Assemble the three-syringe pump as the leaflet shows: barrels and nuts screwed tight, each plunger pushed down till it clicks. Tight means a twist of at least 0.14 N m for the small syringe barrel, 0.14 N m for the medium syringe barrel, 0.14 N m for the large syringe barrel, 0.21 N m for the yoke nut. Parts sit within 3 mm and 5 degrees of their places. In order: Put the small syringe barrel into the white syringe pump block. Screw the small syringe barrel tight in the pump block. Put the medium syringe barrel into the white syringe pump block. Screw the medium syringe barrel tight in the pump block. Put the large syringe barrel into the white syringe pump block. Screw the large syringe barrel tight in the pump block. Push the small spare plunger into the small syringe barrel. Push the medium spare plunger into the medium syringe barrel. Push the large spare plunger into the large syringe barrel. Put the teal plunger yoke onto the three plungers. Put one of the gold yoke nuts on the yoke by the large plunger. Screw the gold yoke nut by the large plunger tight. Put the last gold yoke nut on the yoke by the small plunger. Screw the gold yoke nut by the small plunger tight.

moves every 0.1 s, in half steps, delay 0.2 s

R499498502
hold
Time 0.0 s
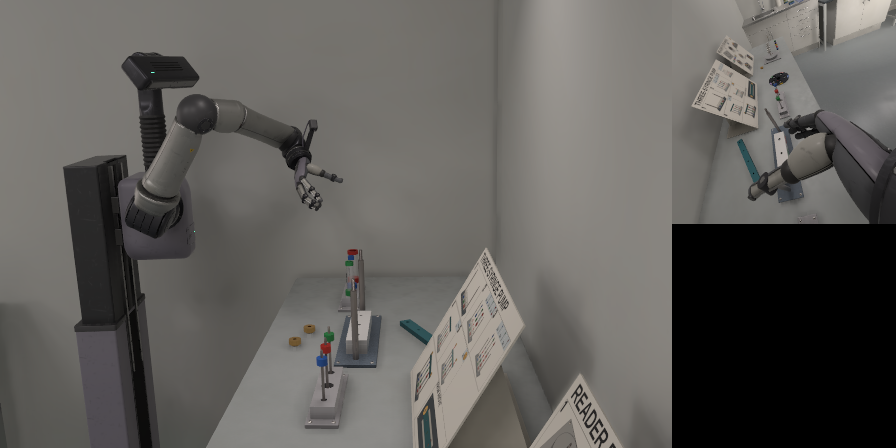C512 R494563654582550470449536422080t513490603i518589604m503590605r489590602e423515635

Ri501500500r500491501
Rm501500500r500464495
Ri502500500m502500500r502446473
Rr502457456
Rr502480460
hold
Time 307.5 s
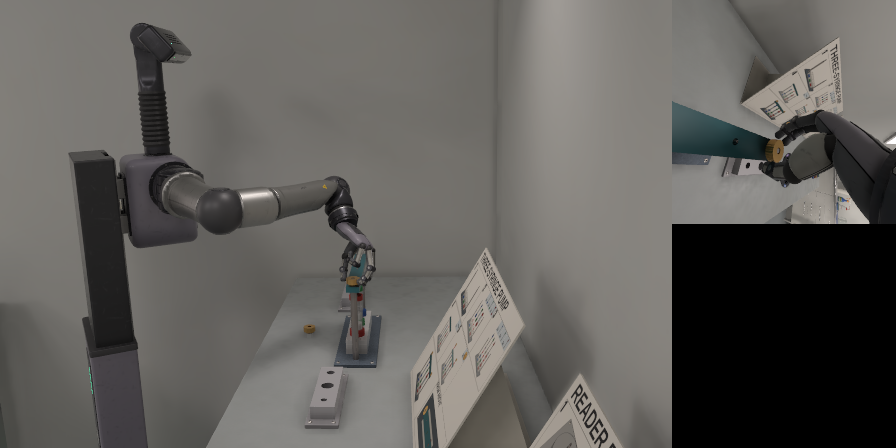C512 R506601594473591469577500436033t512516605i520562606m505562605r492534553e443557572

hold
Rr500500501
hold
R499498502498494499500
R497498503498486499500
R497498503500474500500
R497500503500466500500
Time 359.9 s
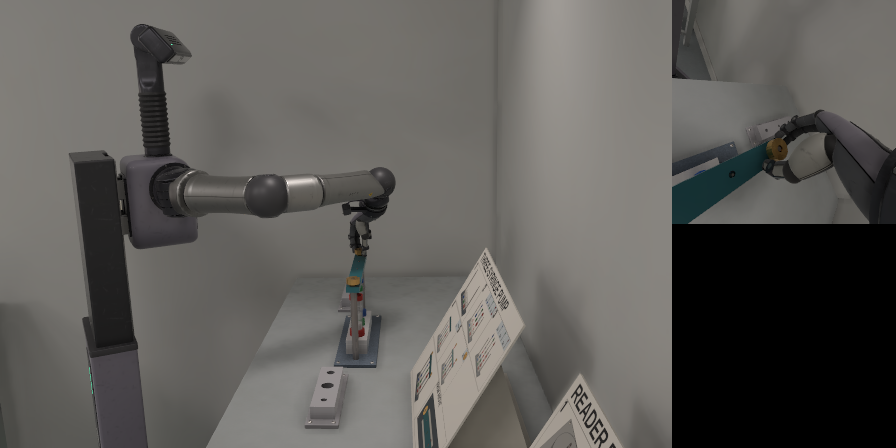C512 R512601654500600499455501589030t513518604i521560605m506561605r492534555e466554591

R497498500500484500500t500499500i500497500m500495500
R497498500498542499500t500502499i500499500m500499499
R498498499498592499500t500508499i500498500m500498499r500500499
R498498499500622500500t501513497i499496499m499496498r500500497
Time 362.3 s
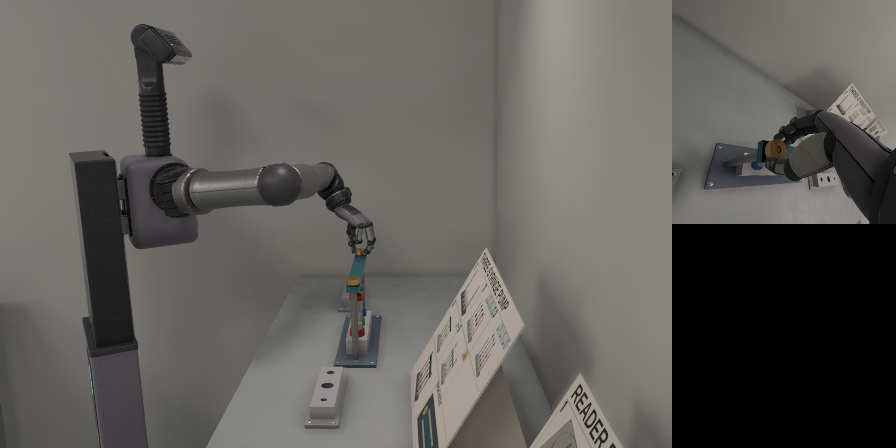C512 R512601654500600500577500436021t511522604i520556605m505555605r491536547e469550597

hold
hold
hold
R500498503500502500500
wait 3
Rt503508498i499497499m500496499
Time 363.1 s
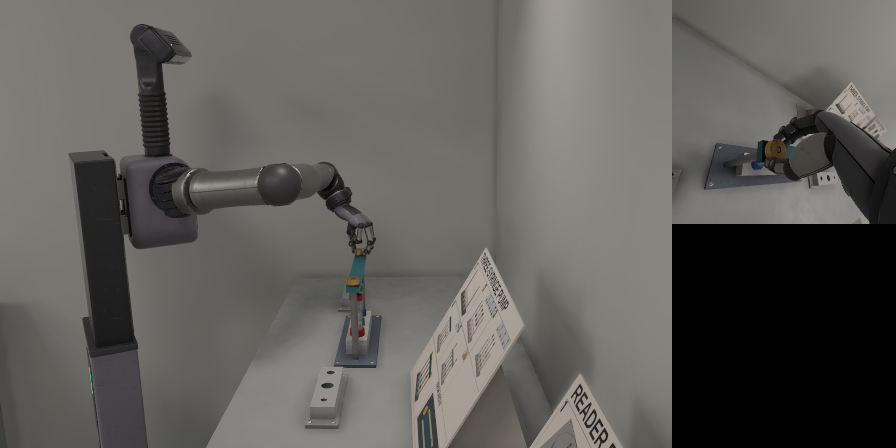C512 R512601654500600500576500436021t512522604i520556605m505555605r491536547e470550597

Rt500501500i500499500m500499500
Rt500499500i500501500m500501500
Rt500498500i500503500m500503500
R499498502t501497500i500504500m500504500
hold
Rm500502500r500500501
Rr500499504
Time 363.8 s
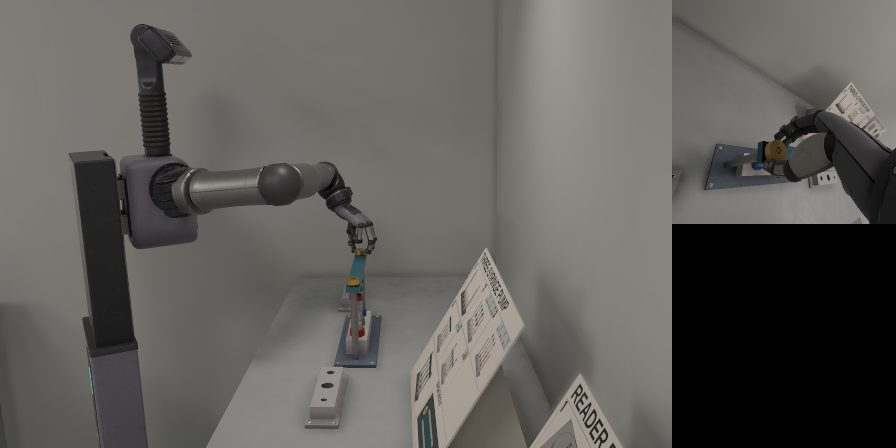C512 R512601654500600500576500435028t512519605i520559605m505559606r491536547e470550598

R497498500500492500500r500499504
R497498500500470500500r500499505
R497498500500442500500i500501500m501501500r500499504
R499498502500408500500r500499504
R497498500500384500500
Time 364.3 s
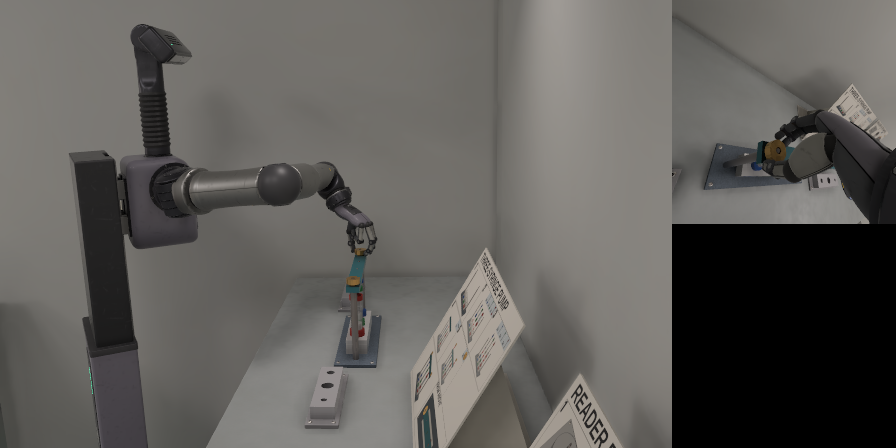C512 R512601654500600500579500439030t512518605i520560605m505560606r491535552e469550596

R497498500501368498500
R496498502501362498500
R497498503501364498500
R499496502501366498500
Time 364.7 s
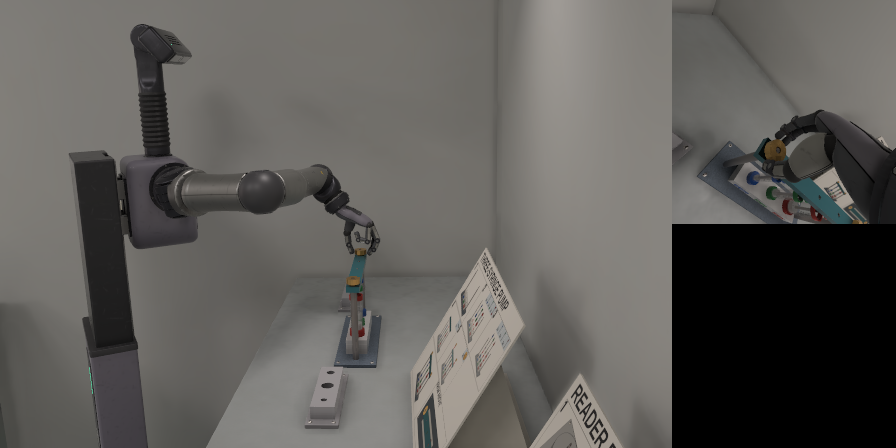C512 R512601654499600500600501494031t512518605i520561605m506561606r491534555e460552585

R502496501503370497500
R502496501503374497500t500505500i500496500m500495500
R503496503504390495500t500506500m500494500
R502496504503414497500t500506500i500495500m500494500e521504513
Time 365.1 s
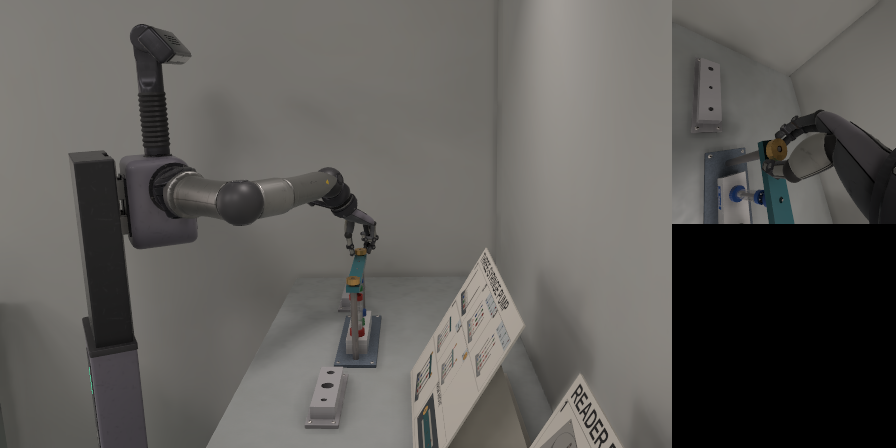C512 R511601654498600499576502565031t512518605i520561605m506561606r491534555e452555578

R499496504501464498500t500503500i500495500m500500499
R497498503500516500500t500502499i500499500m500498499
R496498502500566500500t501507498i499498499m500496498r500500499
R496500502500600500500t501513496i499496498m499493498r500500497
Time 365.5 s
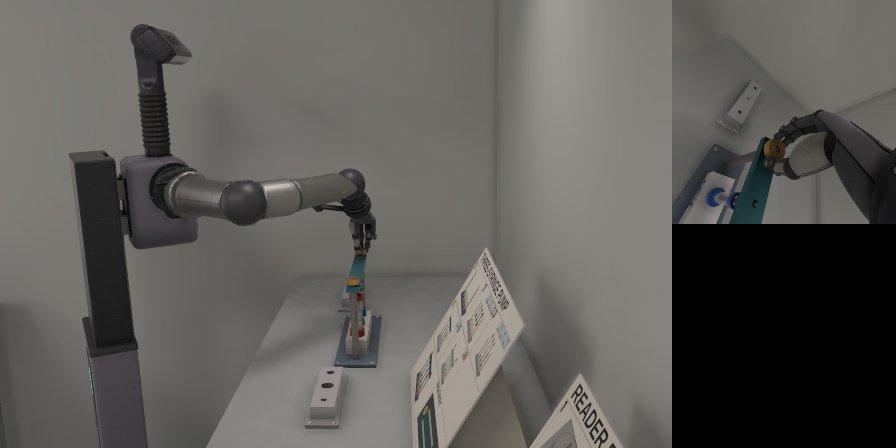C512 R512601654500600500535500594023t513521605i520557606m506556606r491534555e454555579

R496498502500620500500t502515496i499495498m499493498
R497496503500628497500t504513497i499494499
R500496503500634497500m500492497r500500498
R502496501501638496500m500491497r500500498
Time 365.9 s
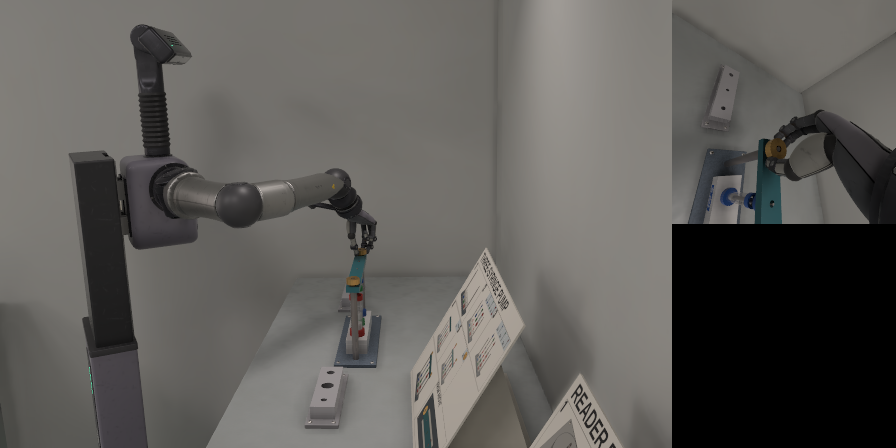C512 R511601654499600499573502569021t510523604i520557605m505557605r491534553e452556577

R502496501501642496500t506511497r500500498
R499496504501640496500e576474584
R499496507500626497500t509512497i499493498m500495498r500500498
R499496510498602499500t510512497m500498499
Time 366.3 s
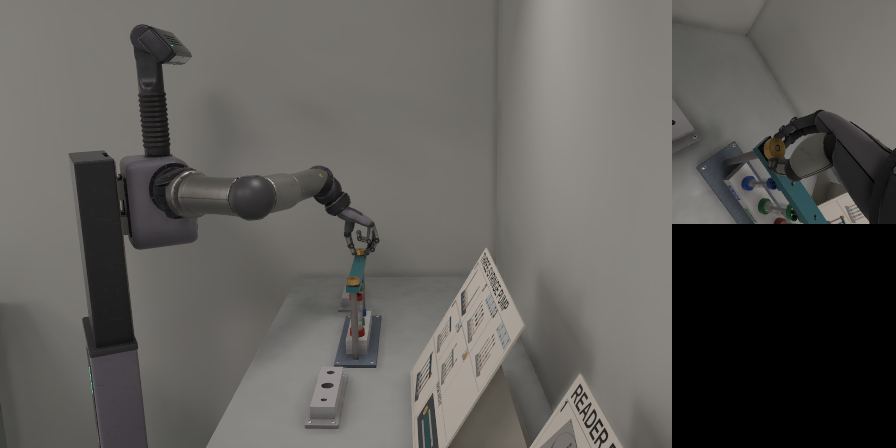C512 R512601653499600500600501499019t508524604i520557605m505554605r491534551e459553584

R501496508498570499500
Rt512512497r500501498
hold
hold
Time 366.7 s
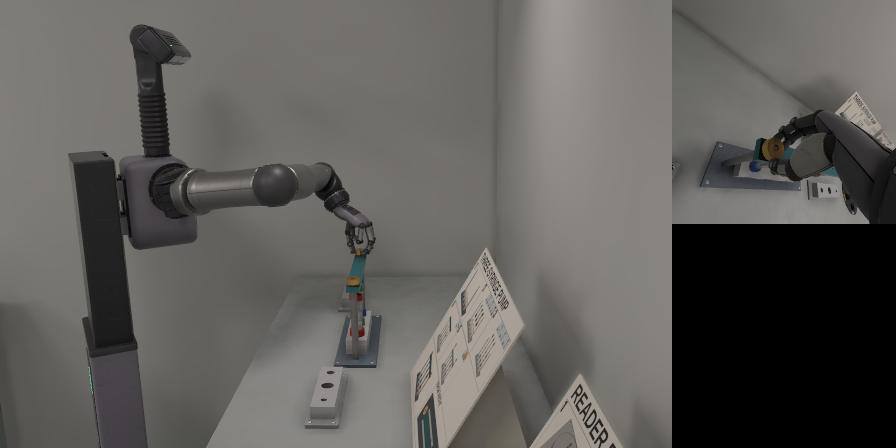C512 R511601653500600500581500441017t507524603i520556605m505553604r491534549e468549596

hold
R502500504500500500500
hold
hold
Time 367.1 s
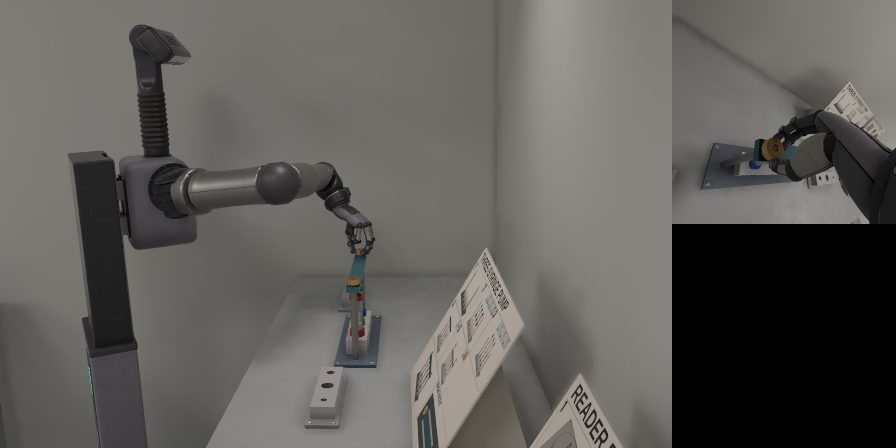C512 R511600653500600499576499436017t507524603i520556605m505552604r491535547e469549597

Ri498493498r500501499
hold
Rt506506499i499496499m500499500
Rt499500500i501500500m500501500r500499501
Rt500498500i501502500m500502500
Rt501497500i500503500m500503500
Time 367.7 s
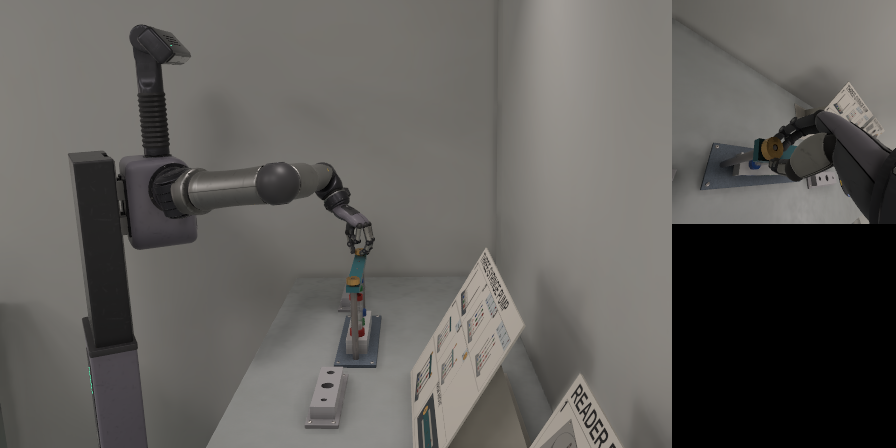C512 R511601653501600499577499436017t507524603i520556605m505552604r491536547e469549597

Rt502496500i500504500m500504500
Rt504495500i500504500m500507500r500500502
Rt506495501i500503500m500508501r500499504
Rt505497501m500505501r500499505
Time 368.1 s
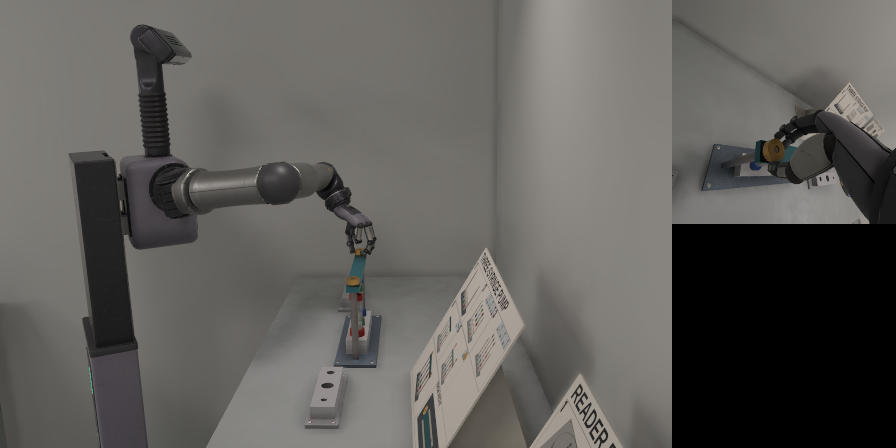C512 R511601653501600499576499436025t506520603i521560605m505556604r491535548e469549597

Ri499501500r500499505
Rr500500504
R497498503502482501500
R500498506502448501500t501500500
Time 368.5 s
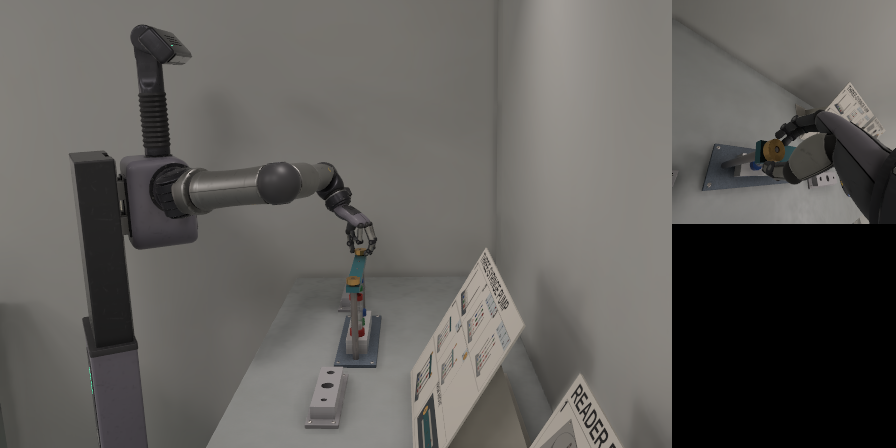C512 R512601653500600500577499436033t512516604i520562605m505562605r491534553e469549597

R500496506502416501500
R500496503500398500500
R499496502500392500500
R499498502501390498500
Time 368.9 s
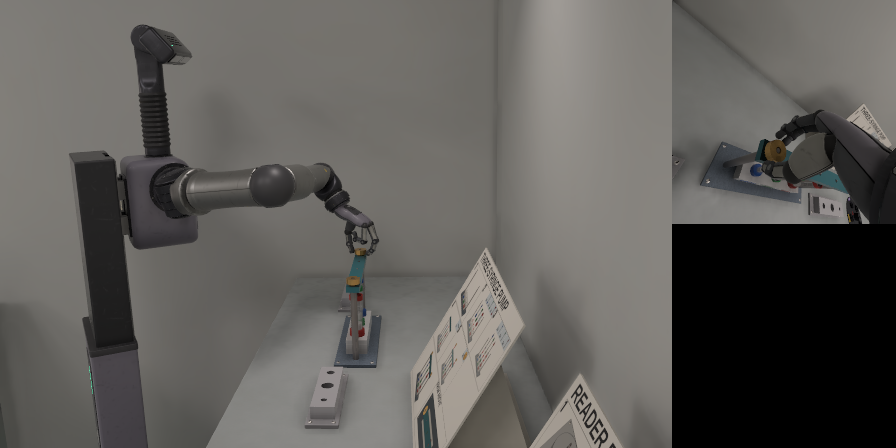C512 R512601654499600500592501461033t512516604i520562605m505562605r491534555e466550593

R497498503497410497500
R497498503491442495500
R498498506481474494500
R498498509474492493500
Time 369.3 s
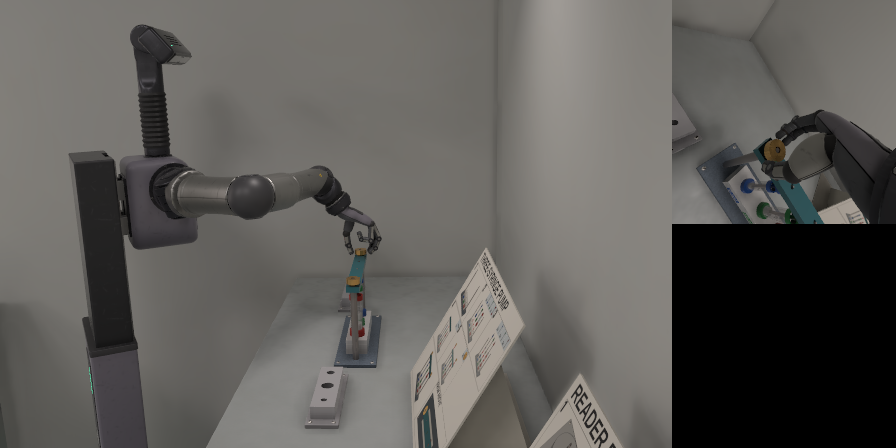C512 R512600654500600499598500518033t513516604i520562605m505562605r491534555e457553582

R498500509467498492500
R496500507463500491500e535490536
R496500507463500491500
R496500507464500490500
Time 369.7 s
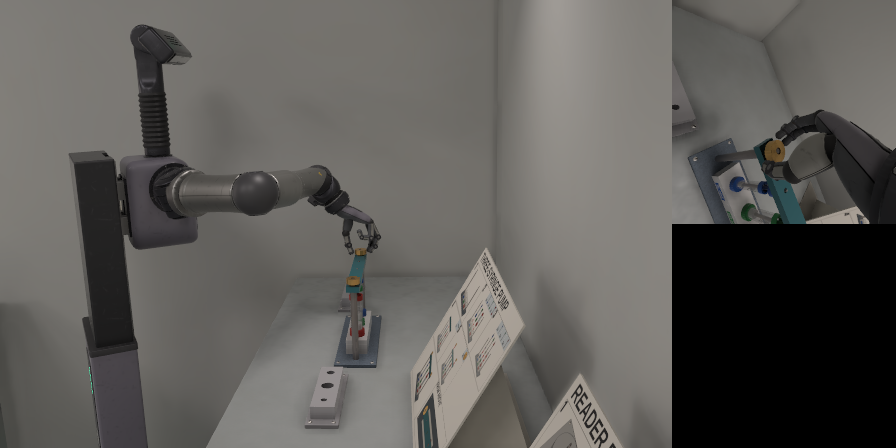C512 R512600654504599484597500525033t513516604i520562605m505562605r491534555e459552584

R496500507470500492500
R498500506477500493500
R497500503484500494500
hold
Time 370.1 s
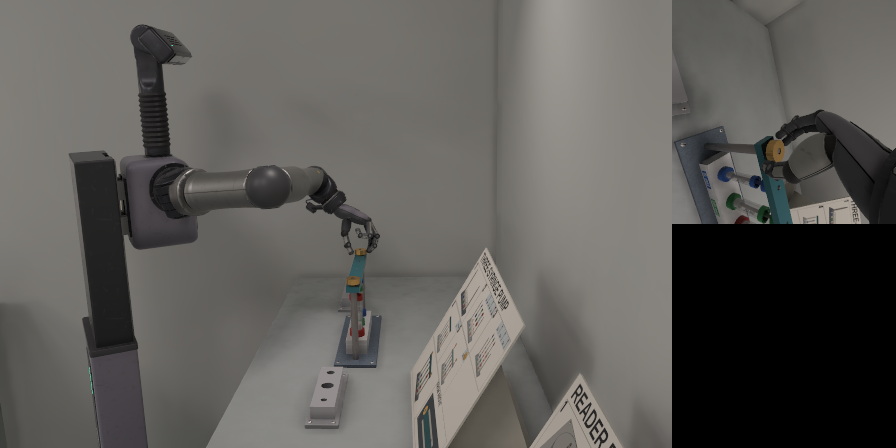C512 R511601655509593465597500525033t513516604i520562605m505562605r491534555e464550590

R499500502496500499500
R499498502
hold
hold
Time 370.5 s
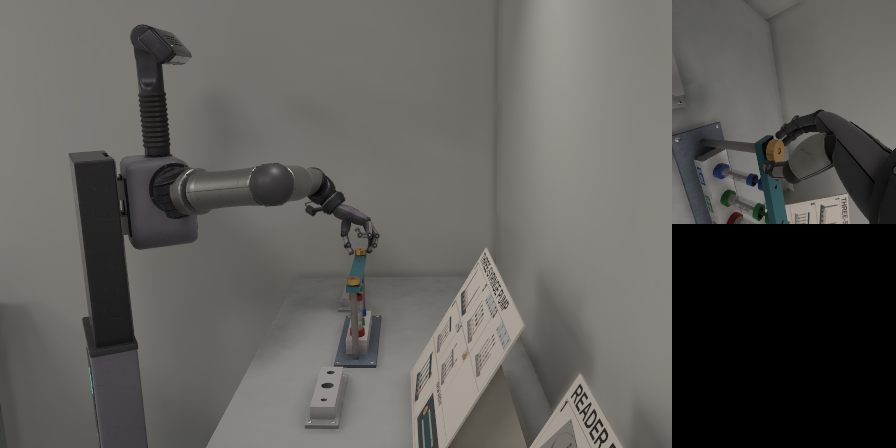C512 R511601654510591461597500525033t513516604i520562605m505562605r491534555e466549593

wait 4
R496500502
hold
hold
R499500502
hold
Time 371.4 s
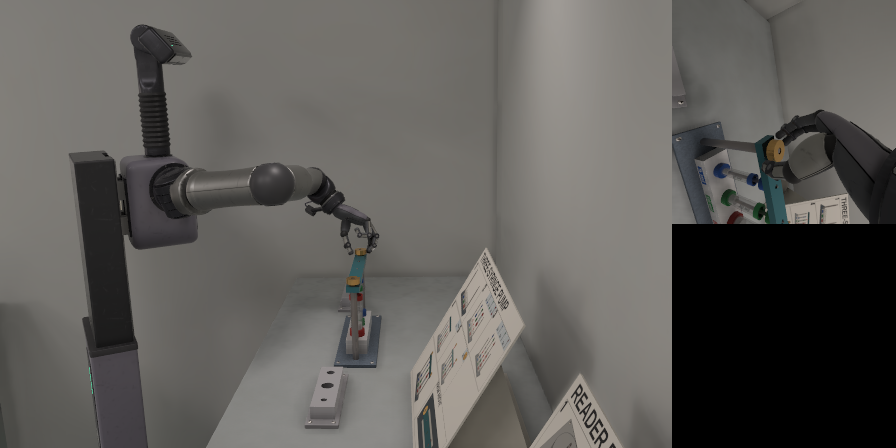C512 R511601655510591460597500525033t513516604i520562605m505562605r491534555e466549593

hold
Rt500505500i500496500m500496500
hold
R499498502t500505500i500496500m500496500
Rt500504500i500496500m500496500
Rt500502500i500496500m500496500
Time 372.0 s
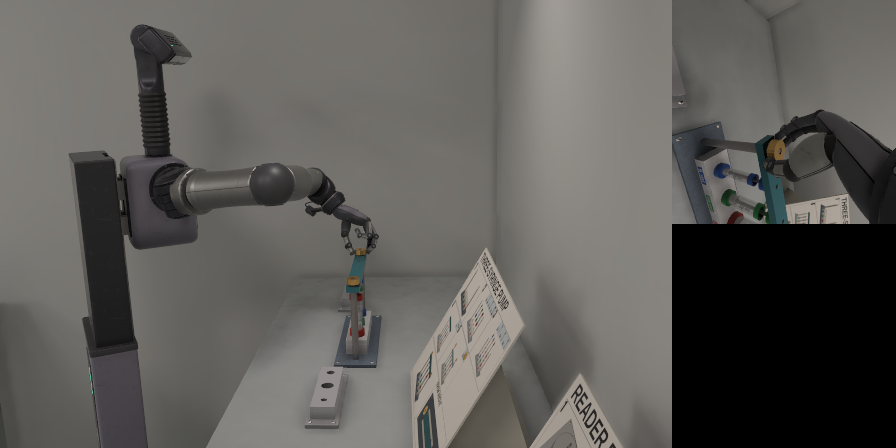C512 R511601655510591460597500525026t513520604i520559605m505559605r491534555e466549593

Rt500499500i500496500m500501500
R499498502t500507498i500498499m500497499
Rt502520494i499493498m500492497r500500498
Rt503530488i498487495m500486494
Rt503531487i498485495m499486494r500500498
Ri498484495m499485494r500500498
Rr500500498
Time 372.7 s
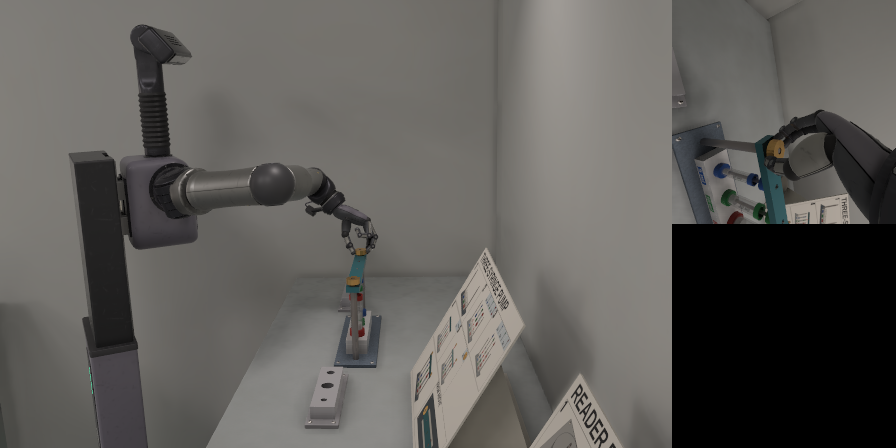C512 R511601654510591460597500525021t513523604i520557605m505556605r491534554e466549593

R500498503500508500500i498483494r500500498
R500498503500520500500r500500498
R502498501500532500500t502527489i498485495m500488495r500500498
R502498501500538500500t502526490i498486496r500501498
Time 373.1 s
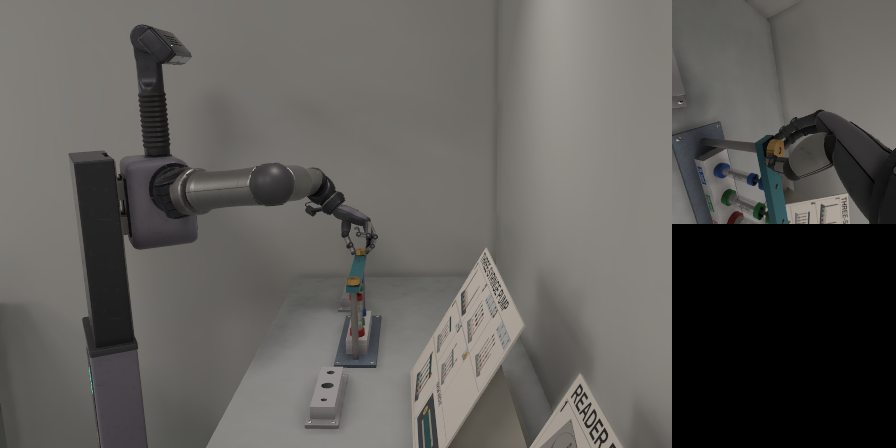C512 R511601654510591460597500524020t513523604i520557605m504556605r491534551e466549593

R502498501500540500500r500501498
R503498500500542500500t505529488i498486495m500487494r500501498
R501498498499536502500t506531487i498486495m500486494r500501498
Rt508531486
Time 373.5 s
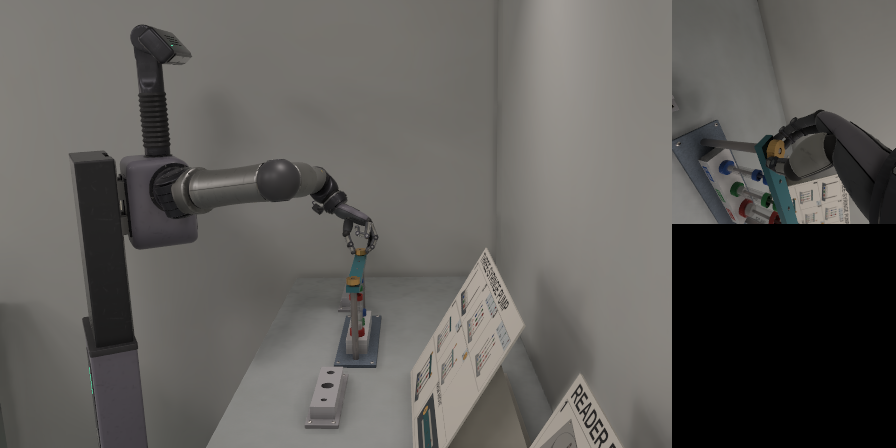C512 R511601655502591460600500505020t510523604i520555605m504556605r491535549e470548598

hold
hold
hold
R498496499500514500500
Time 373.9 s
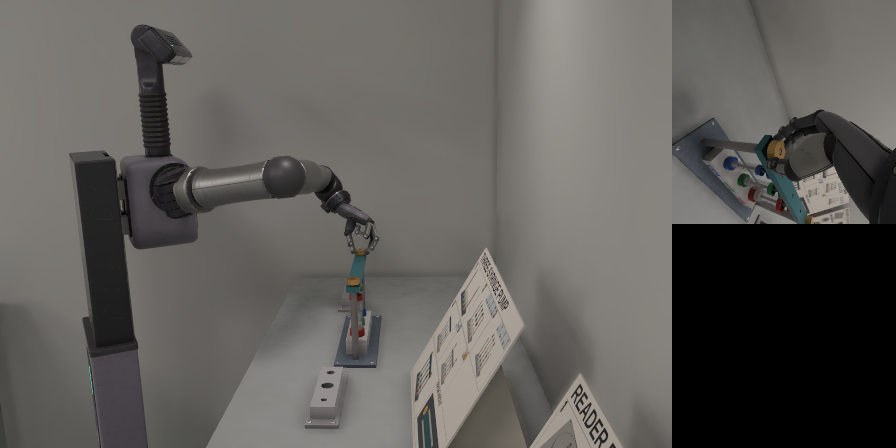C512 R512601655496591460599500490019t509523604i520554605m504555605r491536547e472547602

R500496497500526500500
R498496496498526499500
Rt509531486
hold
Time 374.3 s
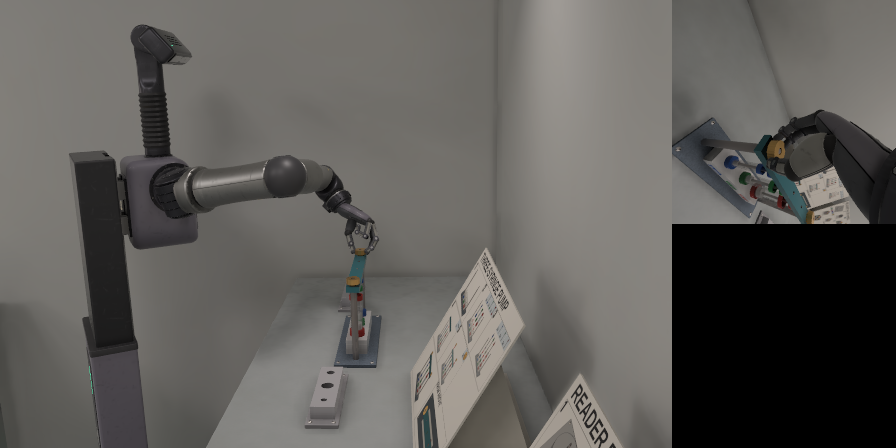C512 R512601655493592460599500484019t509523604i520554605m504555605r491536547e472547603

hold
hold
R498498496499514502500t510531486i497486495e504492511
R498498496499526502500e506482521
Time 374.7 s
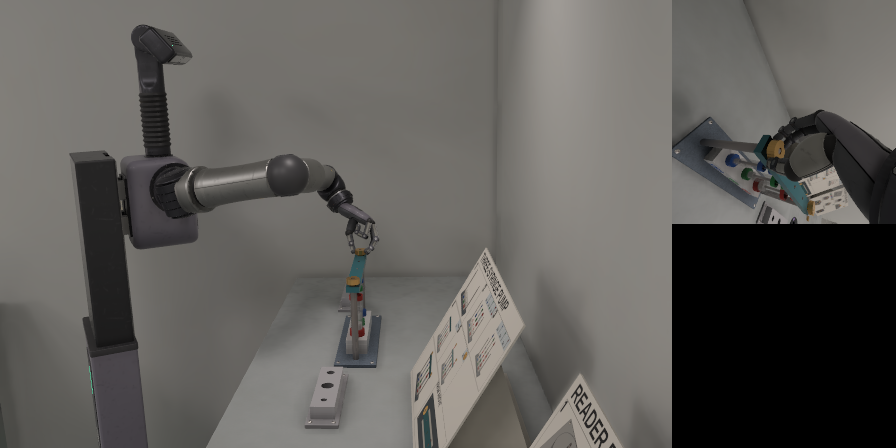C512 R512601655491591460597500478019t510523604i521555605m504555605r491536547e473547605

R498498496500526500500
hold
hold
Rt511532485
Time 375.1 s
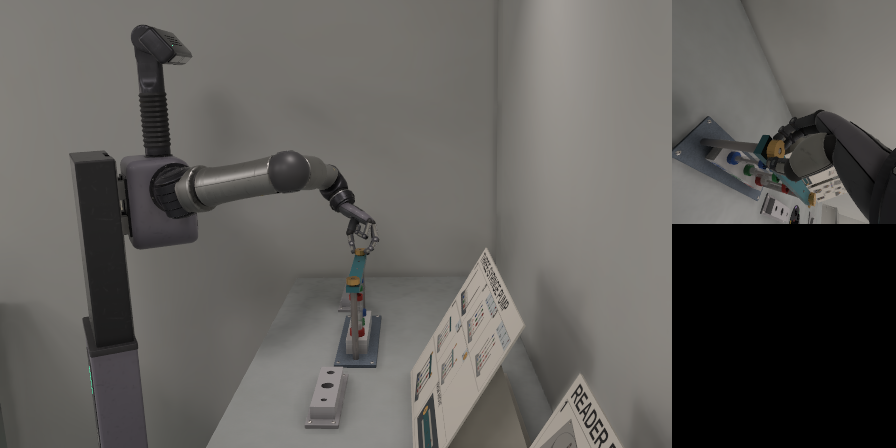C512 R512601655487591461595500469019t510523604i521554605m504555605r491536547e474545607

hold
hold
Rt504517495i499491498m501495498
Rt498499500i500499500m500502500
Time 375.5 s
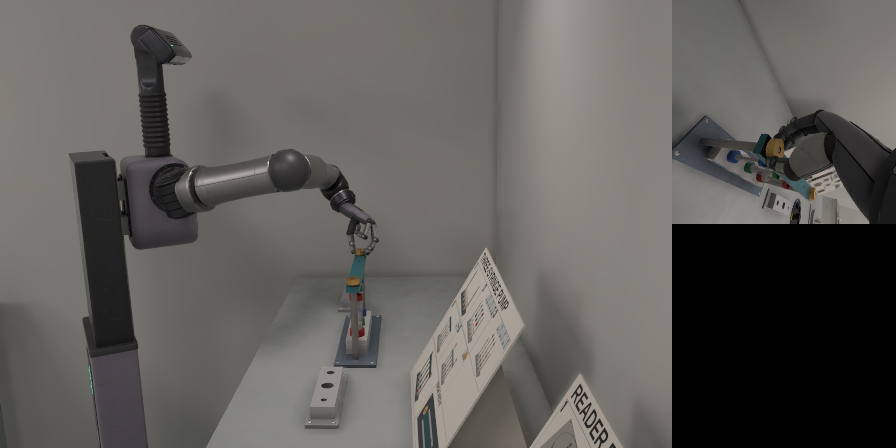C512 R511601654486591462594500466019t512523604i520556605m504554604r491536547e474544607

Rt498498500i500500499m500503500
Rt499497500i500502500m500504500
Rt499497500i500503500m500504500
Rt500494499i500506500m500506500r500499502
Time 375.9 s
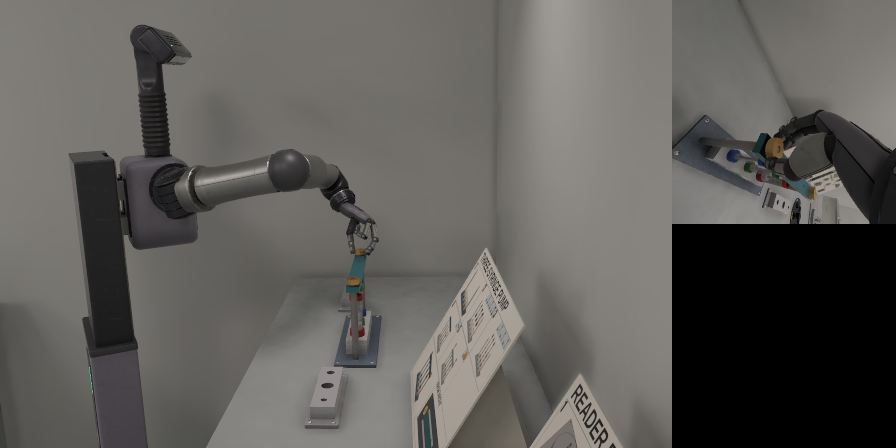C512 R512601654486591462594500466023t511521604i520557605m504555605r491536547e474544607

Rt501496500i500504500m501504500r500499504
Ri499501500r500499504
Rt501500500r500499505
Rt501501500r500499504
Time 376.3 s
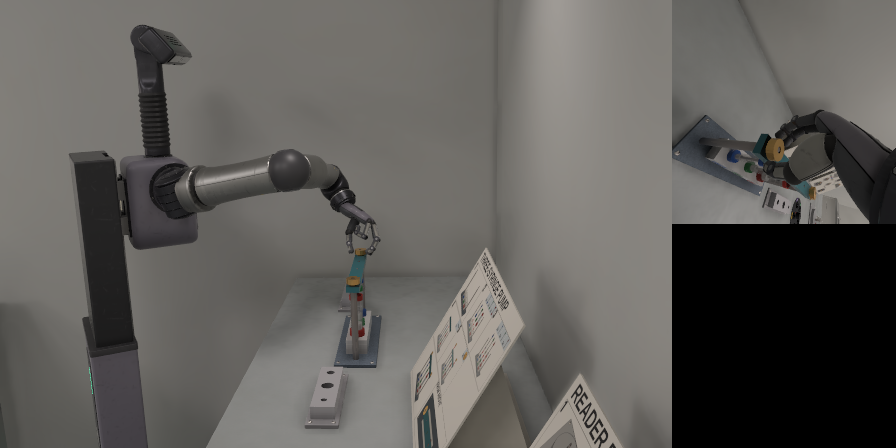C512 R512601654486591462594500465033t511516604i520562605m504561605r491535549e474544608

Rr500499504
Ri500501500
hold
hold
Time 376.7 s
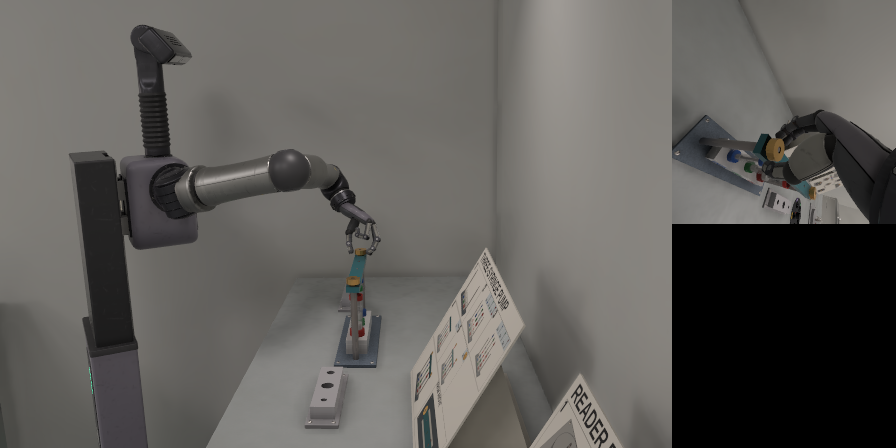C512 R512601654486591462594500465032t512516604i520561605m505562605r491534555e474544608

R497498503500492500500
R497498503500484500500e494488492
R497498503500474500500
R496498502500466500500
R496498502500460500500
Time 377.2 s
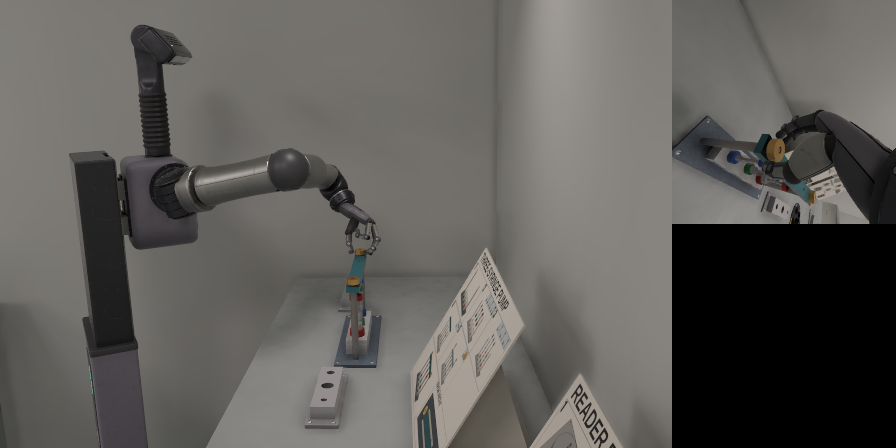C512 R512601654488591461596500471033t512517604i520562605m505562605r491533555e473544607

R496498502500458500500
R496498502500456500500
R496498502500456500500
R495498503500454500500
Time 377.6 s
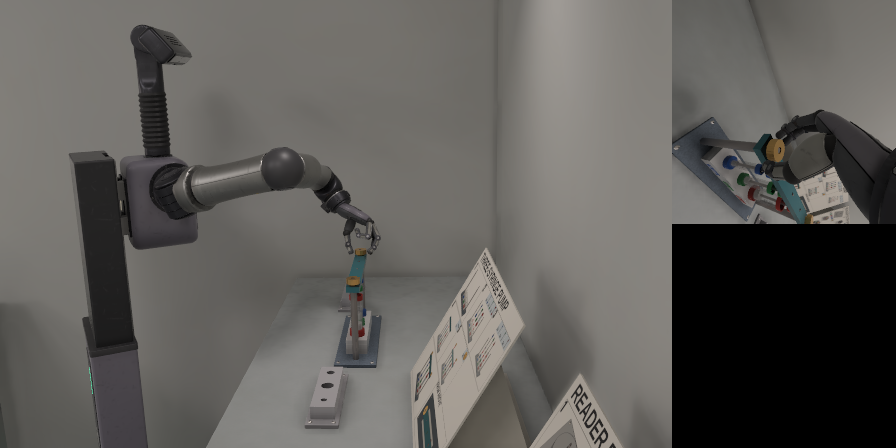C512 R512601654497591459600500492033t512517604i520562605m505562605r491533555e471543603

R495498503500456500500
R496498502500458500500
R496498502500462500500
R496498502500468500500
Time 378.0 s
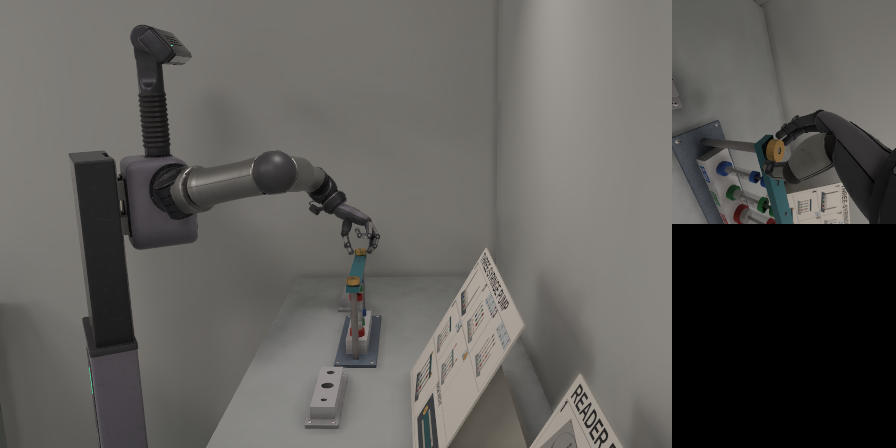C512 R511601654507591460598500518033t512517604i520562605m505562605r491533555e468544596

R496498502500476500500
R499498502500486500500
hold
hold
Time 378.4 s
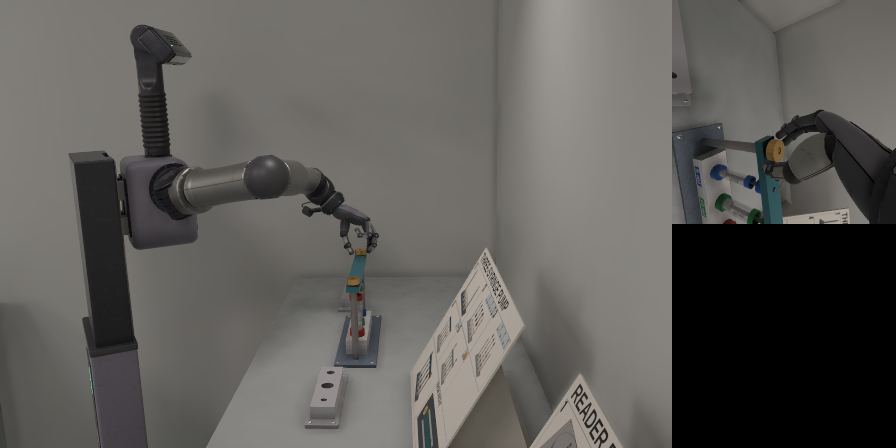C512 R511601655514591462594500535033t512517604i520562605m505562605r491533555e464545591

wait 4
Rt500504500i500496500m500496500
hold
Rt500504500i500496500
Rt500504500i500496500m500496500
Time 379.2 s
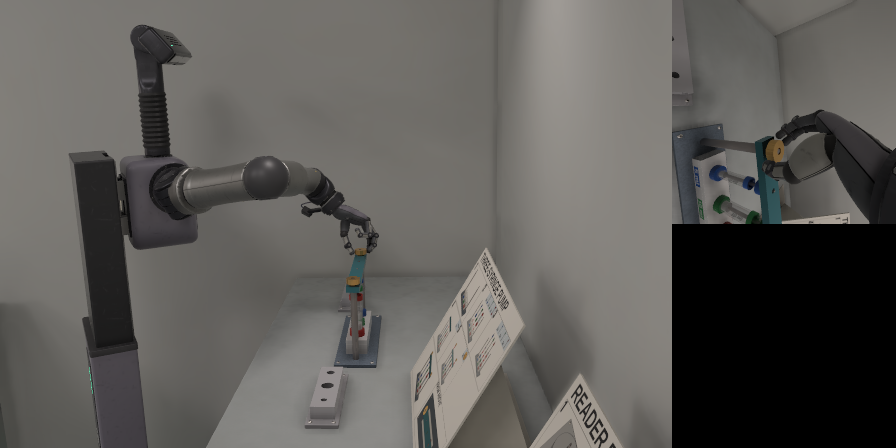C512 R511601655515591462593500537031t512517604i520562605m505561605r491533555e464545590

Rt500501500i500496500
Rt500498500i500501500m500496500
Rt501506499i500497500m500498500
Rt502519495i499492498m500494498r500500498
Rt503530489i499486495m499488494
Rt503530487i498484494m499486493r500500497
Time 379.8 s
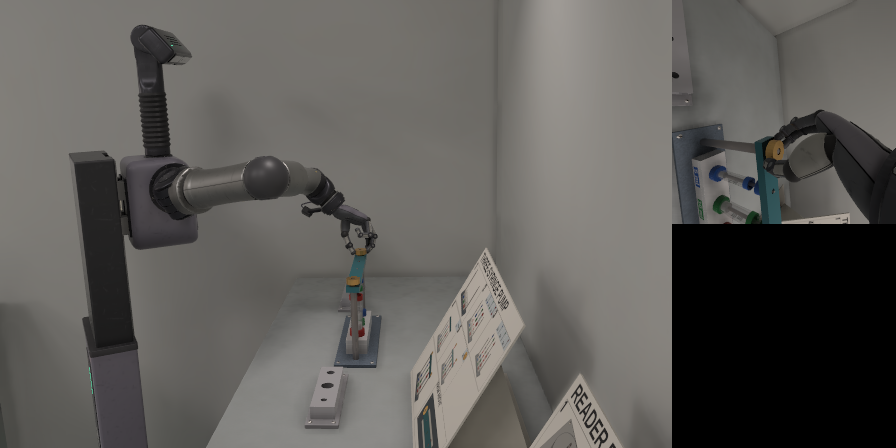C512 R512601655515591462593500537024t513520604i520558605m505556605r491533555e464545591

Rt503530488i498482494m499485494
Rm500486494r500500498
R499498502500504500500t503526490i498483495m501488495r500500498
R499498502500514500500t503529488i498483494m501487494r500500498
R500498503498524499500t503527489i498484495m500488495r500500498
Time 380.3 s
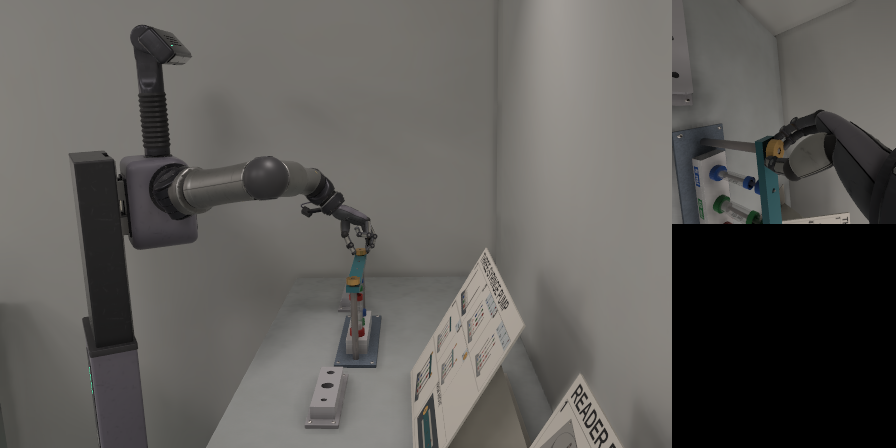C512 R511601654515591462593500537021t513523604i519558605m504555605r492534552e464545590

R500498503498530499500t503529488i499484494m499487494r500501498
R500498503500530500500i499484495r500501498
R502498501500532500500r500501498
R500498500500526500500i498485495
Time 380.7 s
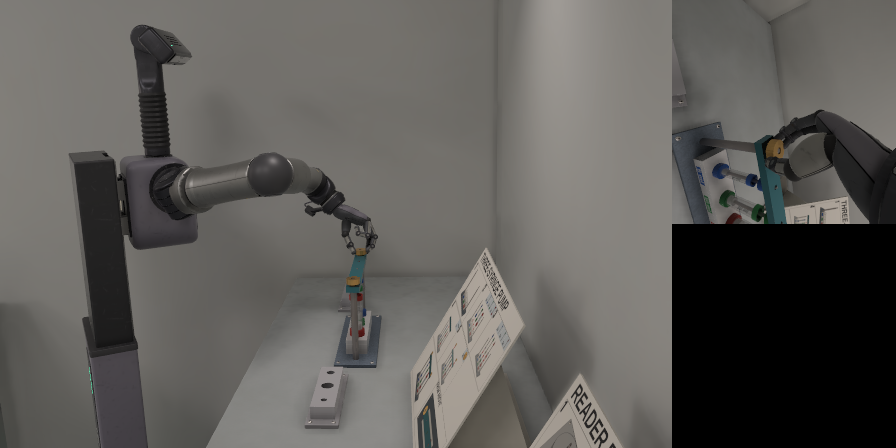C512 R511601654510591460597500524020t511523604i519556605m505555605r491534549e466544593

R499498502
Rt507531487m499486494r500501499
hold
hold
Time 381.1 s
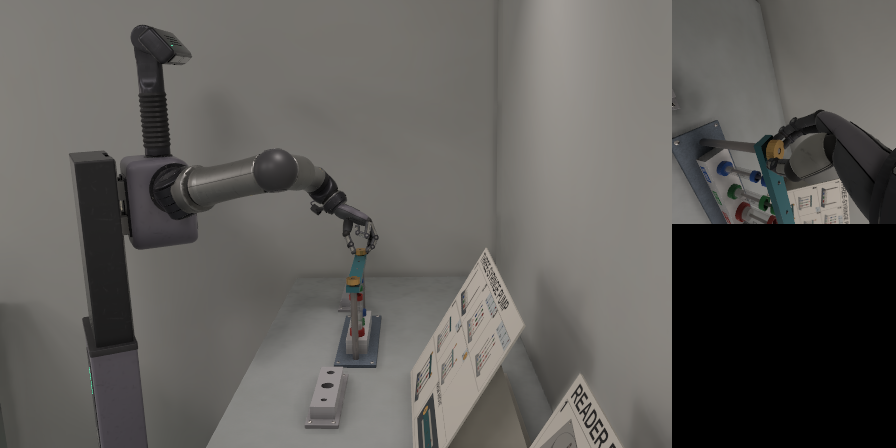C512 R512601654505591460599500512020t509523604i520555605m505555604r491535548e468543597

Rt509531487r500501500
hold
hold
R497496500
hold
Rt510531486
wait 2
R499496502500512500500
R499496502500520500500
R499498502500520500500
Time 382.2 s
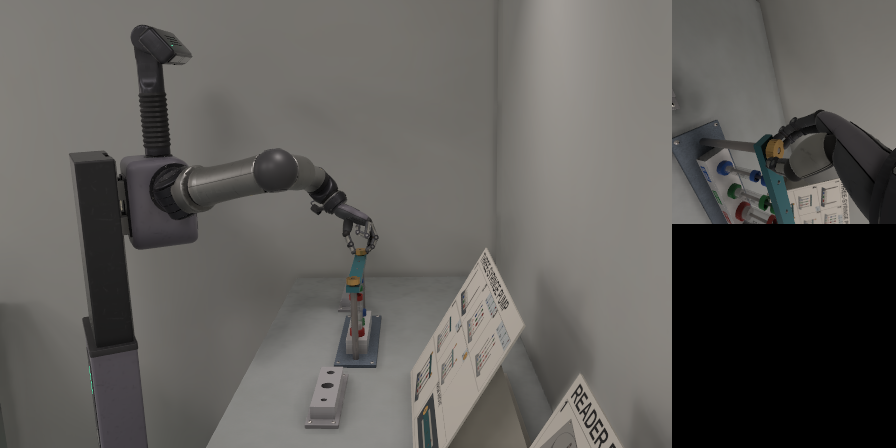C512 R512601654505591460599500511020t510523604i520555605m505555605r491536547e468543597

hold
Rt510531486i497484494
hold
hold
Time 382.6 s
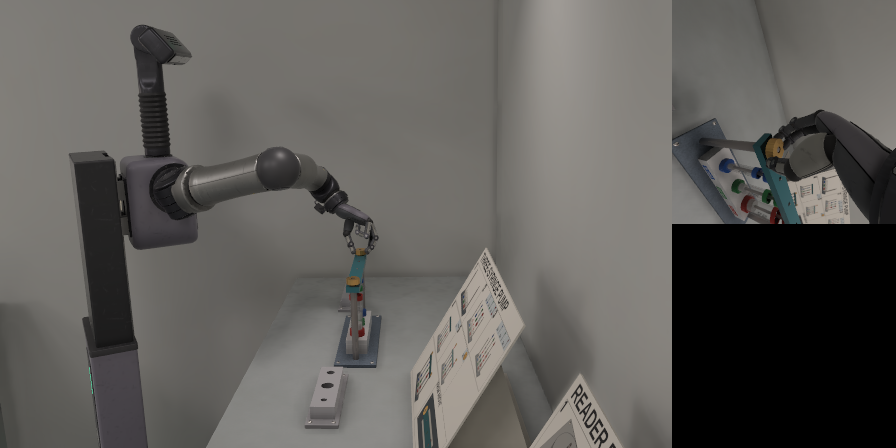C512 R512601654501591460600500503019t510523604i520556605m505554604r491536547e469542599

R499496504499512502500
R499496504499520502500
R499496504500518500500
R498496506500512500500
hold
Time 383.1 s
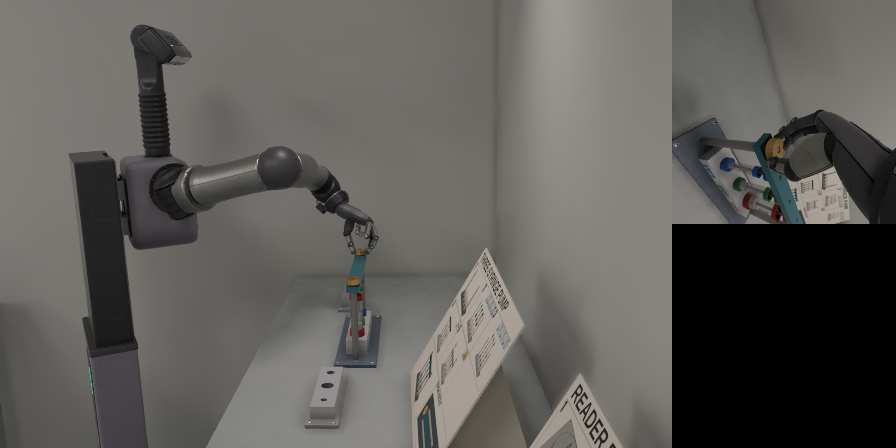C512 R512601654499591459600500498019t510523604i520556605m505554604r491536547e470542601

Rt513531486m500488495
hold
hold
R499498504498512499500
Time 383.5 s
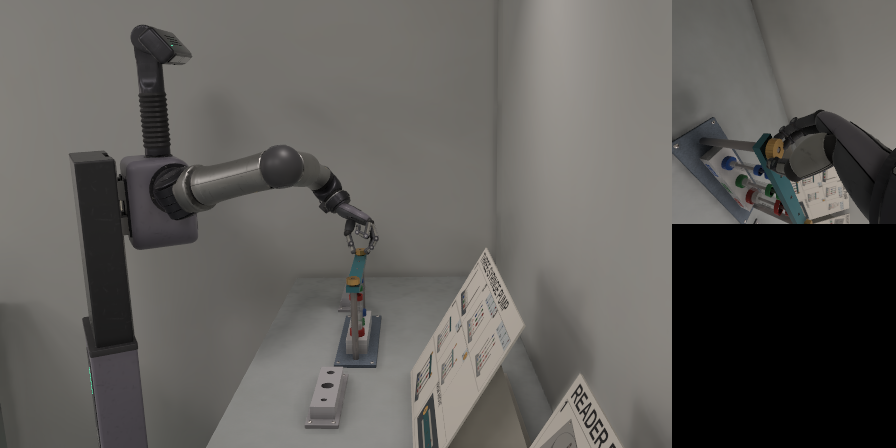C512 R512601654497591460600500493019t509523604i520556605m505554604r491536547e470541602

R500498503498520499500t505530486m499486493
hold
R499498504500512500500
hold
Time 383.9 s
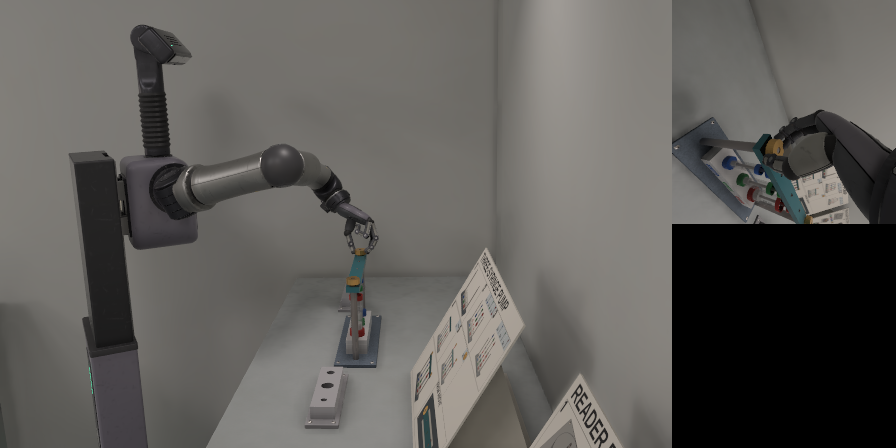C512 R512601654495591459599500489019t516523604i520556605m505555605r491536547e471541604

hold
hold
hold
hold
